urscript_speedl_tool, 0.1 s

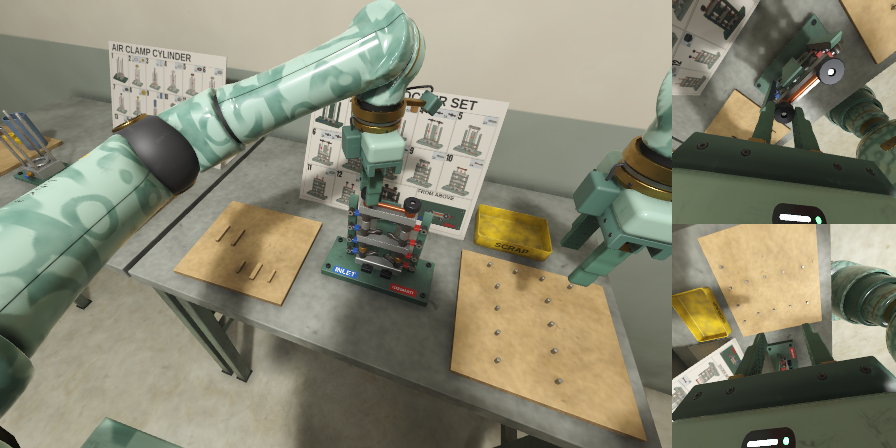R 306 297 224, 0 100 0, -35 0 -94, 50. L 55 313 371, 0 100 0, 18 0 -98, 25. Base. Camera 522, 0 72 69, 100 0 0

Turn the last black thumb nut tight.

speedl(in_tool([0.000, 0.000, 0.000, 0.00, 0.00, 0.00]), a=5) # right
rq_move(139) # right
speedl(in_tool([0.001, 0.000, 0.000, 0.00, -0.09, 2.23]), a=5) # left
rq_move(222) # left
set_base([0.000, 0.000, 0.00])
